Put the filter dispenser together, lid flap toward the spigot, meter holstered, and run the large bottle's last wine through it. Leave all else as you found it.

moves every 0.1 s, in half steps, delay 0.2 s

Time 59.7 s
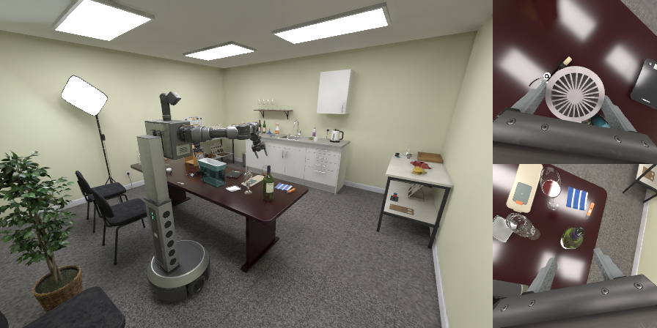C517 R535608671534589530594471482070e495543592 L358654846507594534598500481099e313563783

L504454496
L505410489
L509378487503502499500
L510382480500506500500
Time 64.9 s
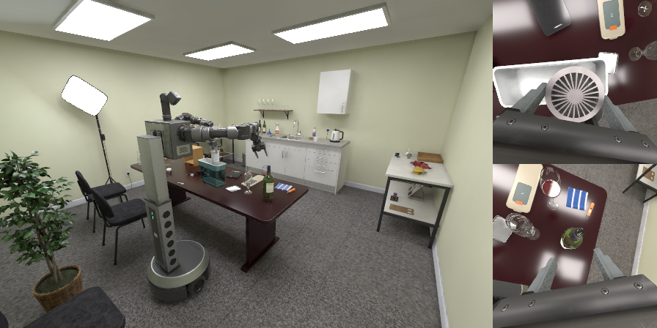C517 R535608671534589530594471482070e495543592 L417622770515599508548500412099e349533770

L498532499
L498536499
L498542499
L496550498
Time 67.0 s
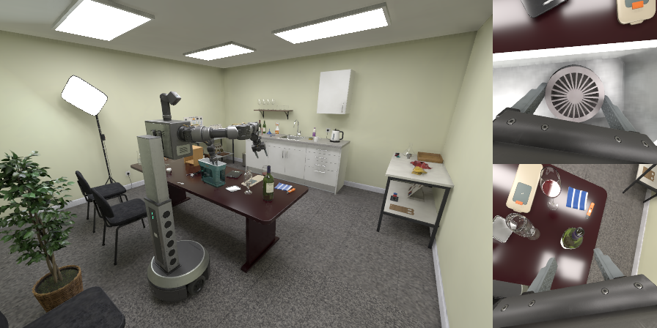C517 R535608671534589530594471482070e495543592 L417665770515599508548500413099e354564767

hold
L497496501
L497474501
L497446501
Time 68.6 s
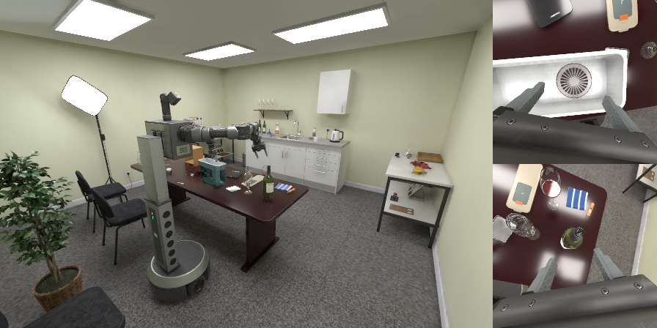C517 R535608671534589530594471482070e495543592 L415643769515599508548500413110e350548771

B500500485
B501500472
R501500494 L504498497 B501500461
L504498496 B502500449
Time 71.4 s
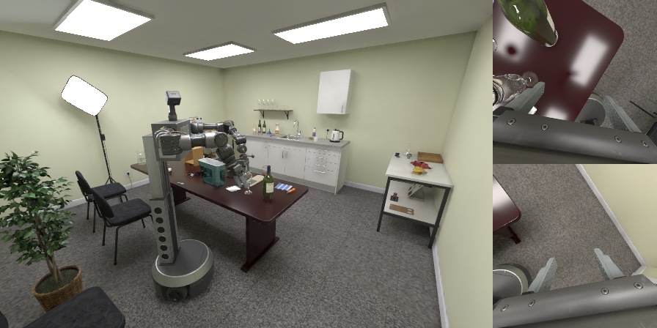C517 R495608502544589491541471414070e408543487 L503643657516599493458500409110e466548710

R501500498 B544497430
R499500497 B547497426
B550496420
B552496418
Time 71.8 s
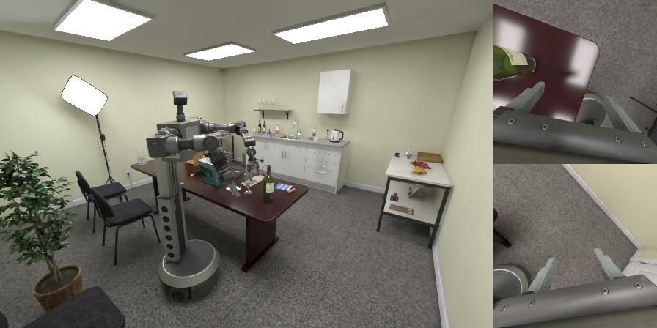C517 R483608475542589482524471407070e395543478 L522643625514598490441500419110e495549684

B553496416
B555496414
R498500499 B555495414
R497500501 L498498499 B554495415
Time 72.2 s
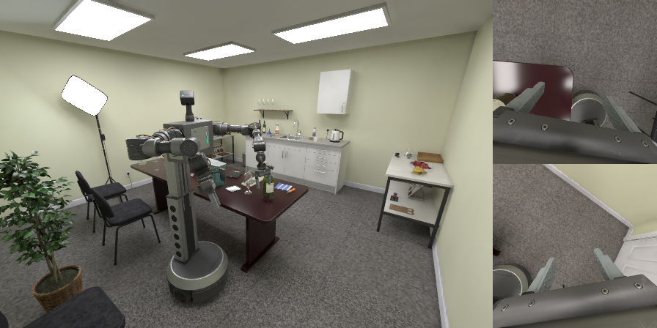C517 R462608446536589473501471404070e377543469 L535644582511599487423500436110e523549646

B552496419
B549496425
B545497429
B542497434
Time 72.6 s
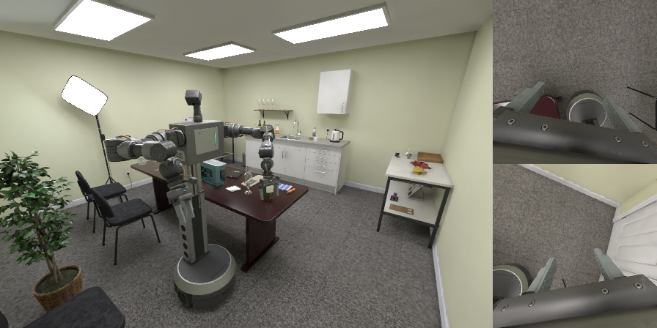C517 R439608425530589466481471406070e362543466 L538644543508599485412500453110e538548613

B537497443
R501496503 L500498504 B532498449
B526498460
B520499471
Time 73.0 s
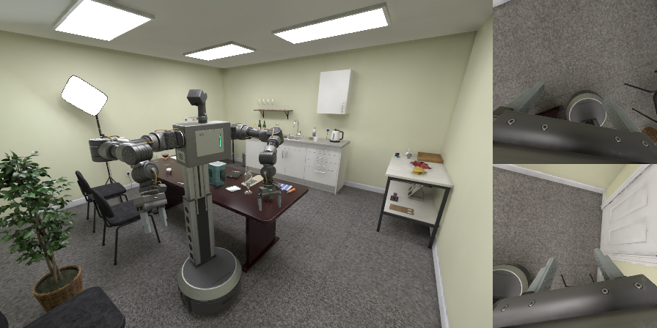C517 R414608411523589461464471411070e346543465 L533643509505599484404500470110e547548576

R502496505 L502498505 B514499478
B507499489
R504496506 L503498508 B503499497
B505499505
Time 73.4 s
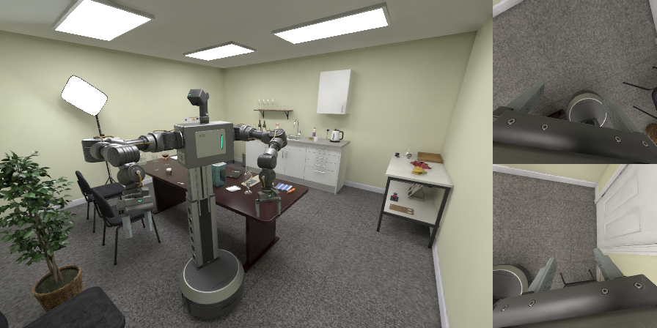C517 R404608405520589460457471414070e339543466 L530644494504599484403500478110e549548558

L501498503500498500500 B510499512
B516499519
B521500528
R508504493 B527500536
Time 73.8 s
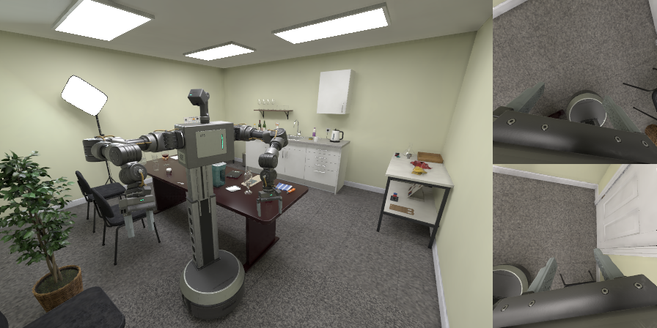C517 R410607403521589460459471414070e344543461 L535643495505598483403500475110e553548557

L505502503 B532501543
L504502504 B537501550
R505500503 B541502556
B546502561
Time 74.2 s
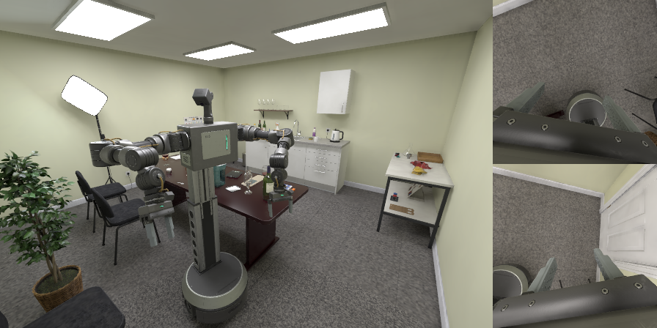C517 R434608394525589462467471410070e359543449 L550643496506599484406500467110e561548559

B551503567
R505500498 B555504572
B559505576
R507498504 L504500504 B562505578
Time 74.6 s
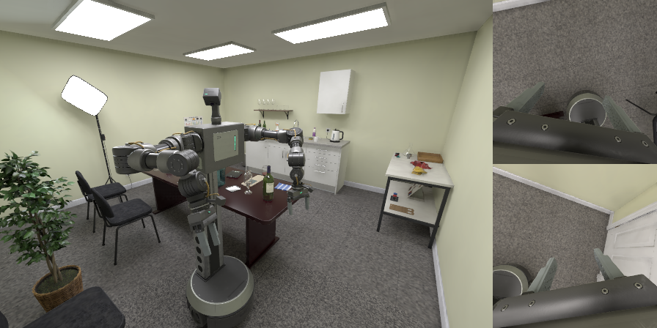C517 R488608383531589467484471406070e409543421 L583643505509599486414500449110e583549570

B566506581
L503500504 B568506583
B571507586
B572507586
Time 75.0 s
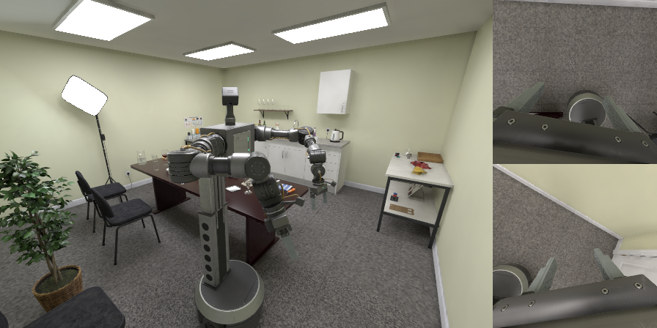C517 R545608383537589474503471404070e451543406 L614643521511599488425500434110e599548582

B574507588
B575507587
B575507587
B576507589
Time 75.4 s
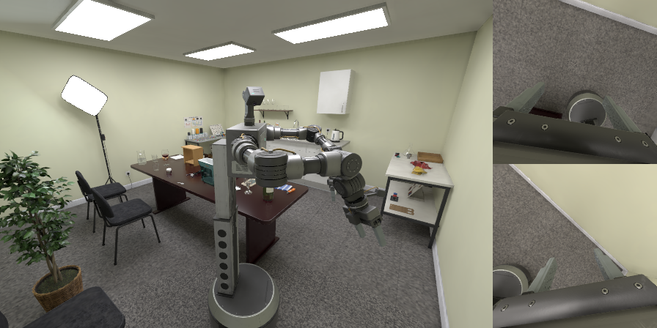C517 R625608401543589486530471409070e537543398 L653644554514599491447500415110e622548612

B576507589
L500500504 B575507589
B574507588
B573507585
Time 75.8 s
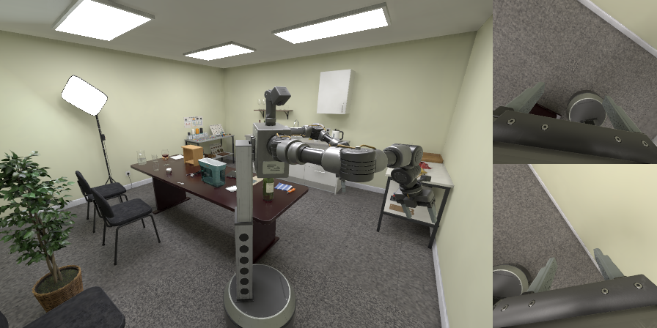C517 R692608438545589497552471420070e607543412 L679643592516599495471500404110e635548640

B571507583
B569506580
B565506576
B563506573
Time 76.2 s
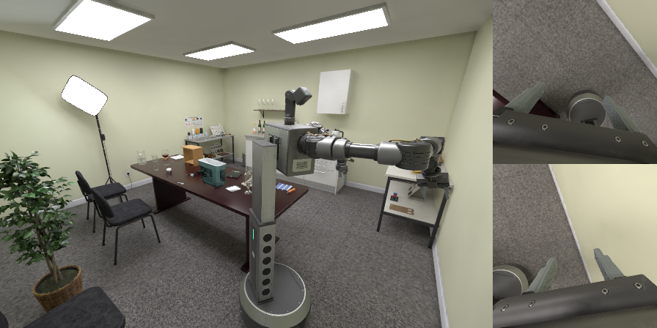C517 R739608481544589507568471433070e655543433 L693644629517599499492500400110e639548663

B560505569
L496498500 B557504563
B553504559
R496498498 B548504555
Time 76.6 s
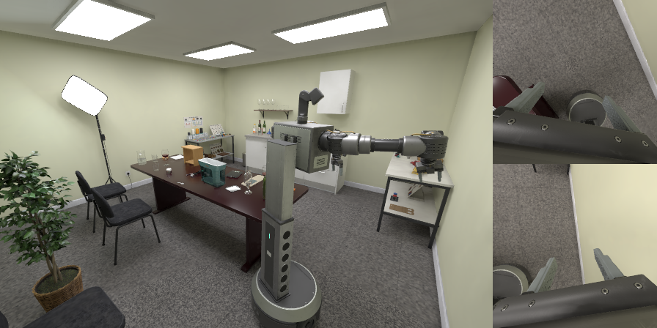C517 R775608533542589516581471449070e704543469 L698643668517599502514500401110e638548690

B545503550
L496498498 B540502542
L499498497 B535502535
R498498495 B529502530
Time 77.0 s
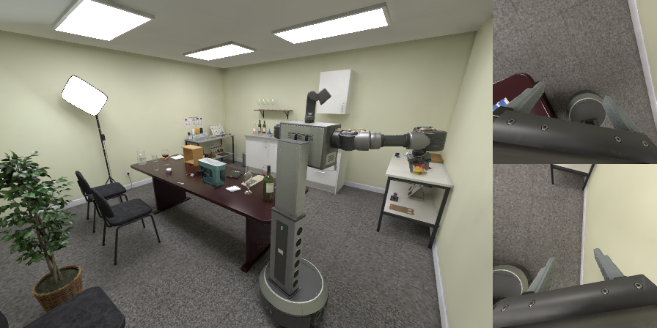C517 R794608578539589523589471464070e737543505 L696644698516599505530500405110e633548710

B524501523
R496498494 B519501516
R496496491 L499496493 B514501512
L500498496 B508501507
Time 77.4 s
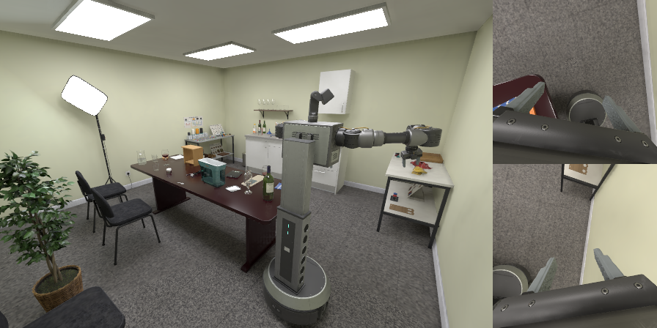C517 R803608607536589527592471473070e756543532 L693644716515599507540500408110e628548724

B505501501
B511501490
B524500474
R503502504 B534499458
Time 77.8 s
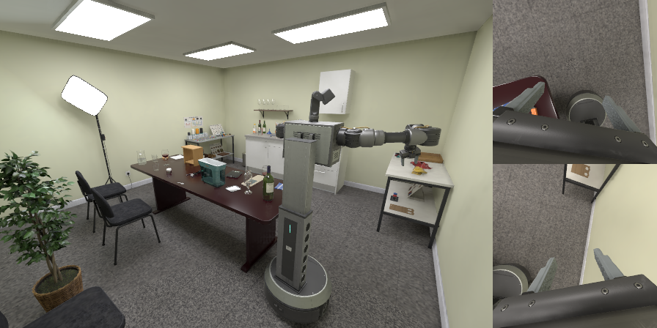C517 R804608610536589527592471474070e758543535 L694643718515599507541500409110e629549725

R513508506 L513508506 B535499452
R513510502 B525499462
hold
R486492488 L487490491
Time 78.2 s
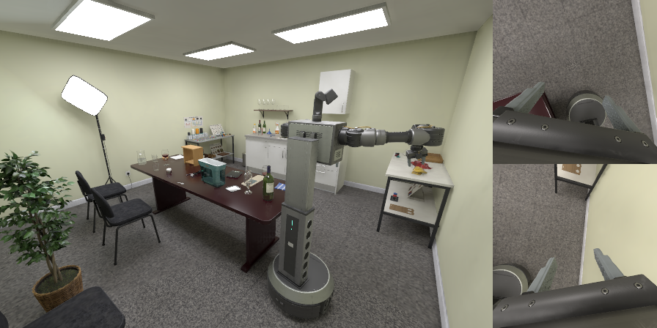C517 R816609603538589523589471466070e761543531 L716645720515599505532500405110e651549732

R472482488
R474484494
hold
hold
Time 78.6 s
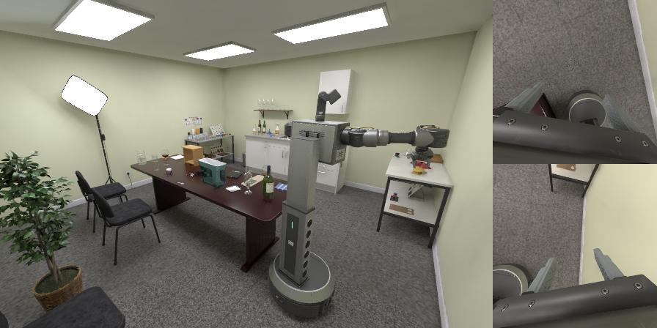C517 R815608597539589523588471463070e759543526 L717643717516599505530500405110e653548733

hold
hold
hold
hold
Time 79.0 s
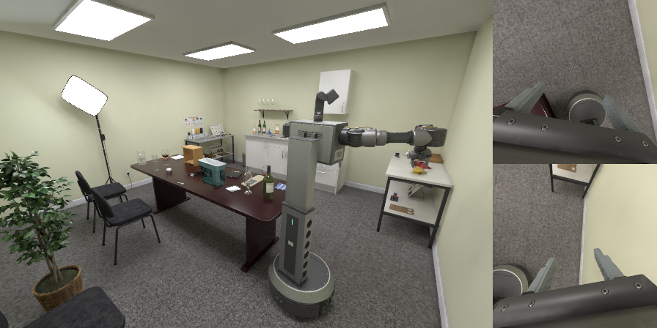C517 R815609599539589523589471464070e760543529 L717644718516599505530500405110e653549732

R487490494
R497498501 L480510504499498502500
L453536514496492509500
L420556520495488515500
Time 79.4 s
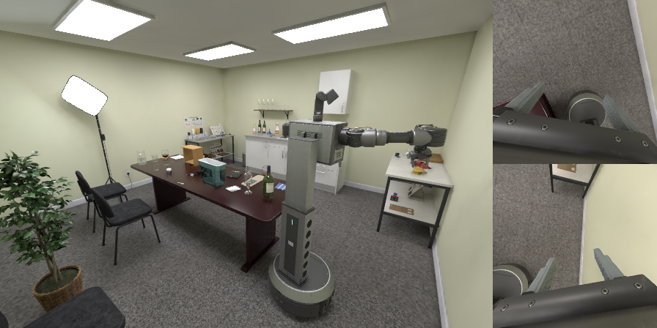C517 R814607598539589523588471464070e760543529 L716643717516598505530500405110e653548732

L400560521494486517500
L392556519495486515472
L390556518493486514500
L394556519492486516460
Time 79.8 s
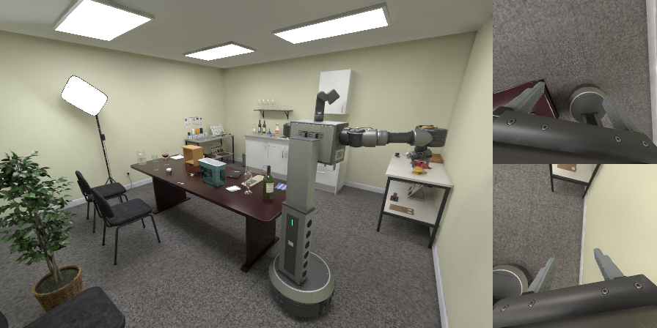C517 R815608599539589523589471464070e760543529 L701653721507600503538500407110e647553737

L401558519492484516460
L402560518492484516500
L401560519492486516500
L397558518492486516500
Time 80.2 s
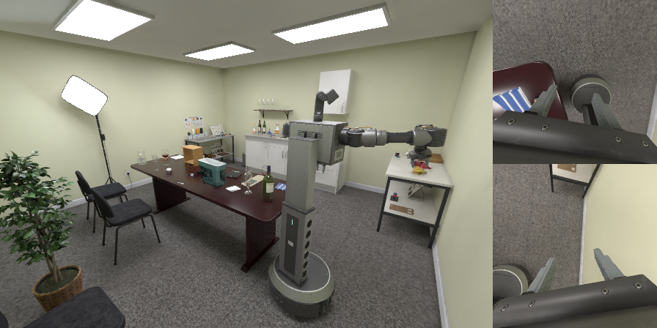C517 R815608598539589523589471464070e760543529 L681664725497600498547500412060e637560744

L397556518490486515500e448530519
L398556516491486513500
L402556518491486513500
L400558517490486515500
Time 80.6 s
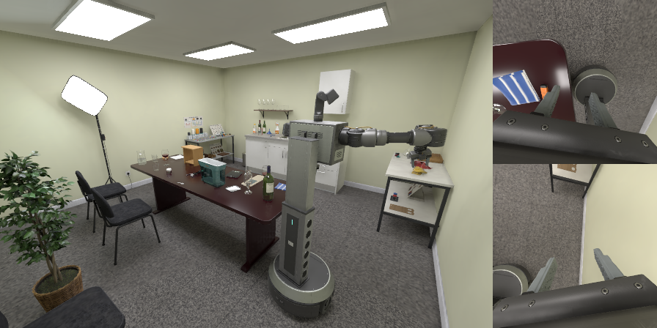C517 R814608599539589523589471464070e760543529 L659677728486599490556500417056e624569749

L402556518490486515500
L404554517489486512500
L411548516490488511500
L417546514491488509500
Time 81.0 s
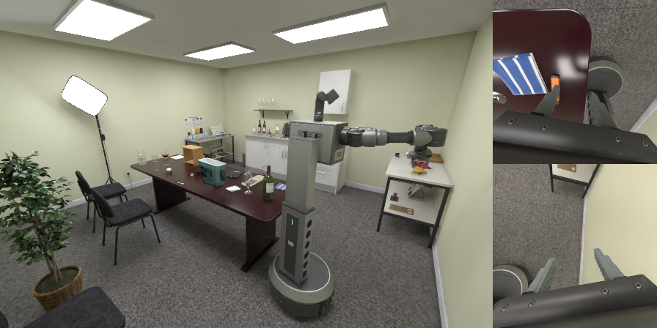C517 R815608599539589523589471464070e760543529 L642687731479596483563500422056e616575750

L427542512493490510500
L442534509494492508500
L469518504
hold
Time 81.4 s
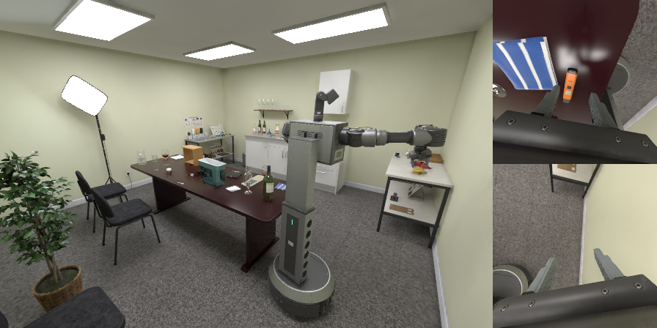C517 R815608599539589523589471464070e760543529 L625696734473593475569500428056e607582751

hold
L500498500
hold
L498508499500498500496
L496530496
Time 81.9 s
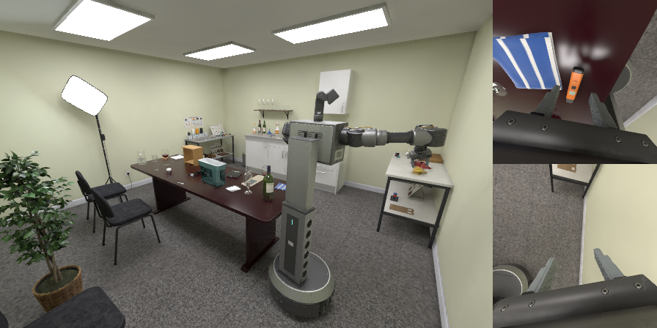C517 R815608598539589523589471464070e760543529 L624697734473593474569500428056e606582751

L496548491500500500495
L494554490500500500497
L494550490500500500496
L493546492
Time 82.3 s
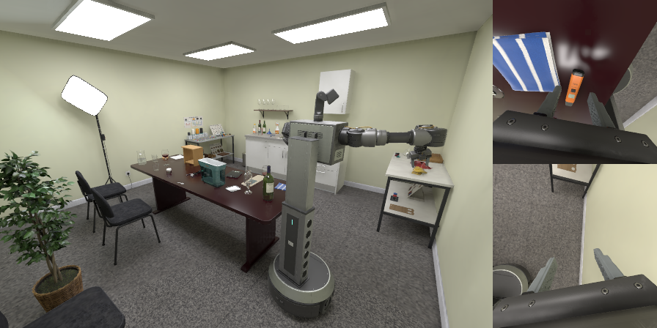C517 R815608599539589523589471464070e760543529 L623703733473593474570500428049e608588748

L493540492500500500500
L494534495
L494526495
hold
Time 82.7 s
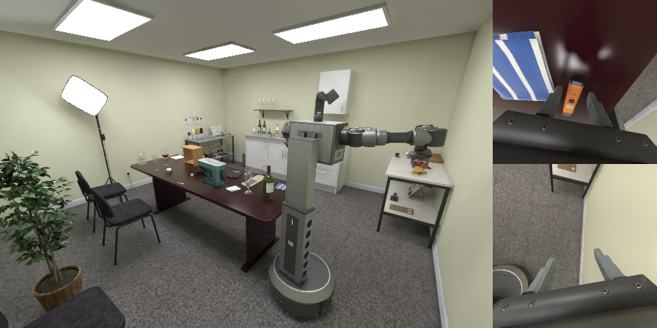C517 R815608599539589523589471464070e760543529 L622712732473593474570500428047e609594744

hold
hold
L500500500500500500495
L500500500
L500500500500500500495
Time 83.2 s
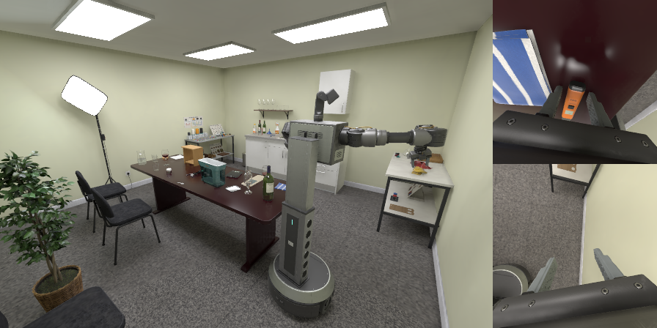C517 R815608599539589523589471464070e760543529 L621714731473593474570500428047e610596743

L500500500500500500495
hold
L500500500500500500495
L500498500500500500495
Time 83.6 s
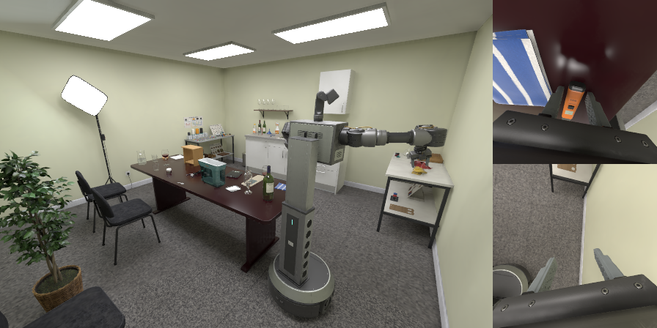C517 R815608599539589523589471464070e760543529 L621714731473593474570500428037e610596743

hold
L500500500500500500495
L500500500500500500495
hold
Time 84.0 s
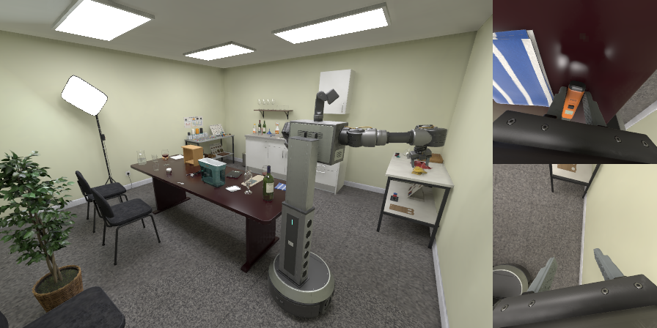C517 R815608599539589523589471464070e760543529 L621714731473593474570500428032e610595743

L500500500500500500495
hold
L500500500500500500495
L500500500500500500504
hold
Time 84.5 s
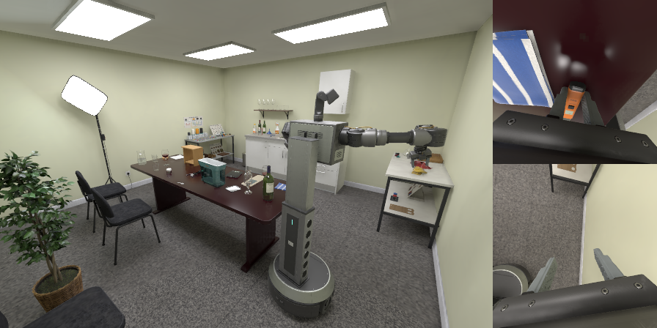C517 R815608599539589523589471464070e760543529 L622714731473593474570500428027e610596743

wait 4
L501502503
hold
hold
hold
L500474500
L500446500501502498500e482452531
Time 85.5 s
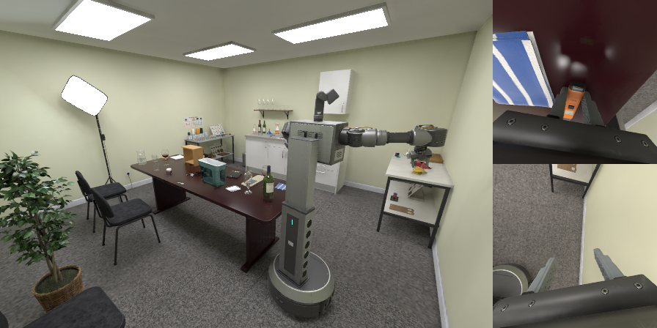C517 R815608598539589523589471464070e760543529 L622714732473593474570500428027e610596743

L506428510505506494500
L510432521510510489500
L519434534513516482500e455446531
L526436542518522478500e446450527
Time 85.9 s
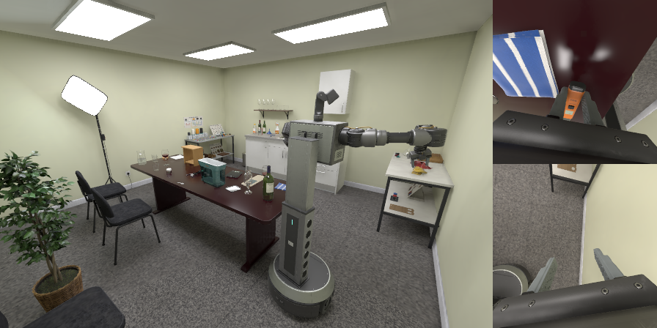C517 R815608599539589523589471464070e760543529 L622704733475594477568500427027e607588748

L529438548520524474500
L531438549518524473500
L532440547516524472500
L531438545516524472500
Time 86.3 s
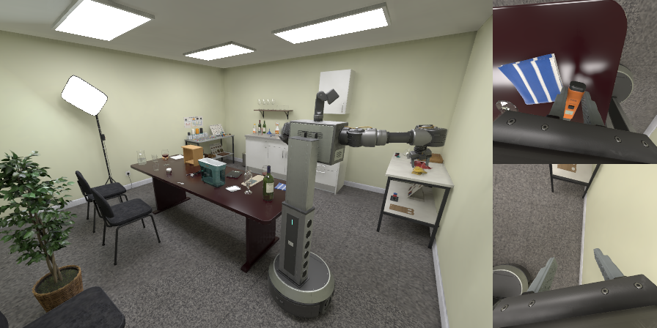C517 R815608599539589523589471464070e760543529 L628690742490599493555500417027e595575754

L531436545515524470500
L531436545515524470500
L532434543513524469500
L531436540511524470500
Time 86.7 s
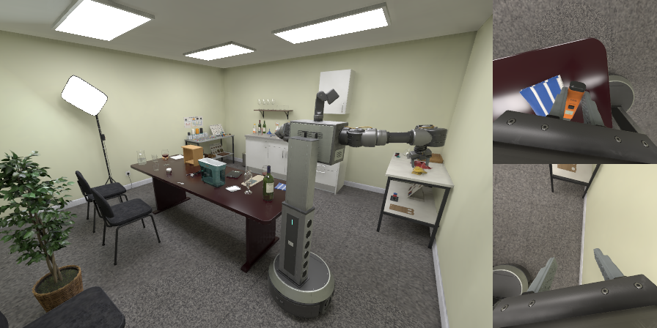C517 R815608599539589523589471464070e760543529 L634680750506600502543500410027e587569756

L529434539509524469500
L530432538509524469500
L527432531507524468500
L526430529507524468500
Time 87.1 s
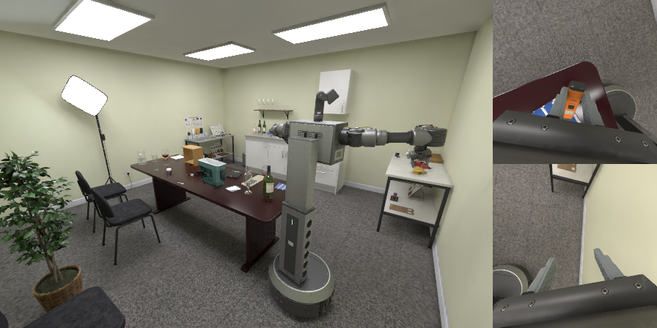C517 R815608599539589523589471464070e760543529 L640665759530595507525500403027e570561756

L522428527505524467500
L520426523504524466500
L518424518501524467500
L517424515501524467500
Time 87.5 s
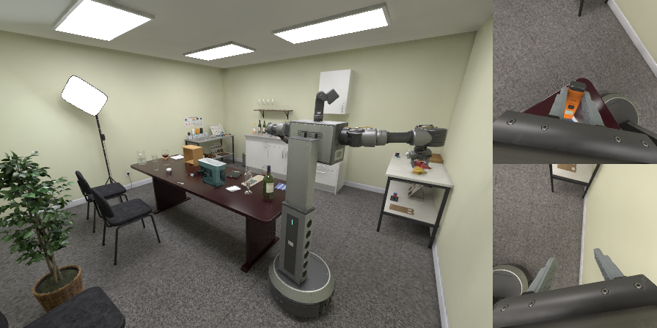C517 R815608599539589523589471464070e760543529 L645651764551586505509500400027e558557753

L515422510499524466500
L511420505499526466500
L508418502497524467500
L507416499495524466500
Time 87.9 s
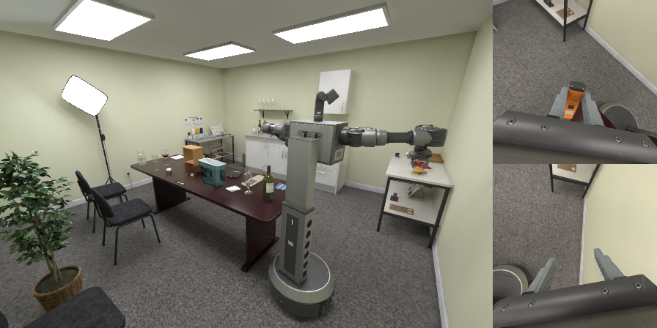C517 R815608599539589523589471464070e760543529 L648638766567575496495500400027e550555751

L504416497494524468500
L503416495494526468500
L501414494491526469500
L500414491489524468500
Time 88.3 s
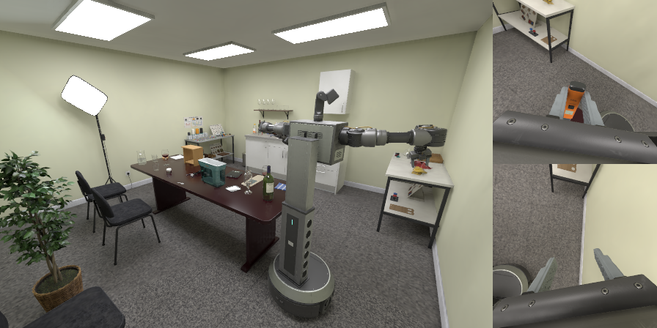C517 R815608599539589523589471464070e760543529 L649620766580556480476500403027e543553747

L498414490488524470500
L496414489487524469500
L498412490487524469500
L496418489488524471500e506494505
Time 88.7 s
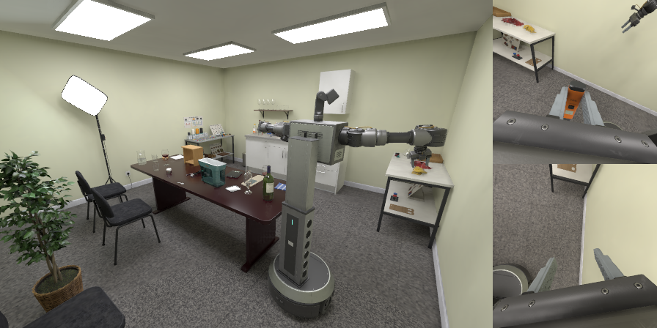C517 R815608599539589523589471464070e760543529 L648603764586537463461500408027e541553746

L497446492491516482500
L499478497
hold
L500500500499500497500
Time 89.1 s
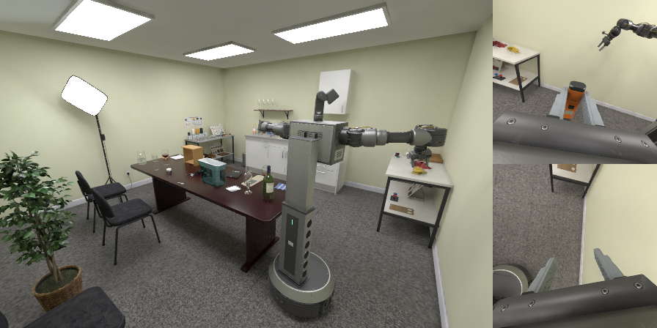C517 R815608599539589523589471464070e760543529 L648592763585523452451500413027e542552747

hold
L500500500500500500500
B496500504
B484500515
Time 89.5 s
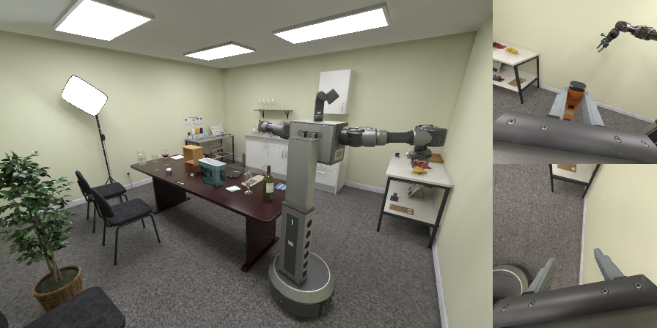C517 R815608599539589523589471464070e760543529 L648592763585522452451500413027e542552747

B468499528
R487492498 L484496496 B456499534
B453499533
B461500527
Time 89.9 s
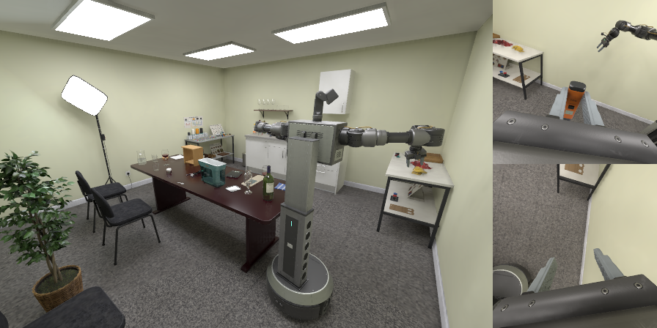C517 R808609609536590526591471472070e758543534 L628593758588523459458499409027e522552732

B476500516
R518512505 L521504506 B490501502
B496501494
B493501489
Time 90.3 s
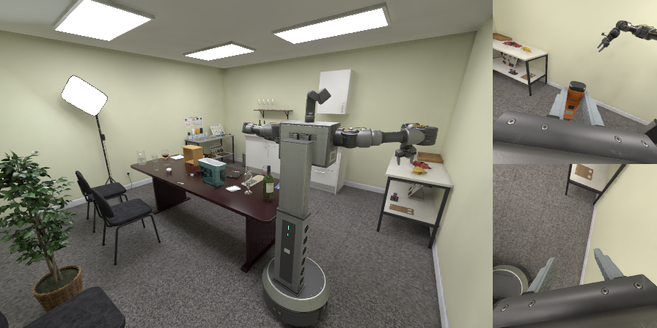C517 R796607608536589529592470476070e753543533 L608591748591522464463501407027e507552719

B487501484
B480501477
R485488486 L484492487 B475501469
R494496490 B470502462
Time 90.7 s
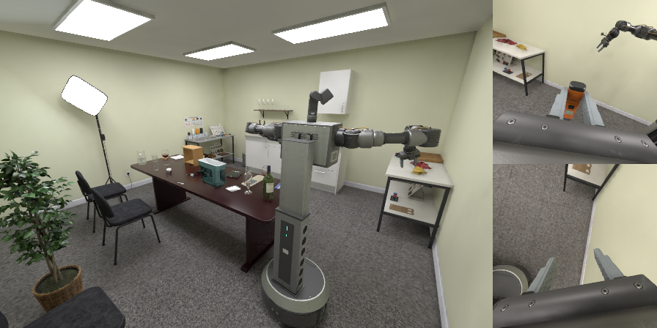C517 R797609602536590527592471474070e750543527 L614593748589523461460499408027e509552720

R505504498 L509500500 B467502455
R509506500 B463503450
B458503446
R494496495 B454504442
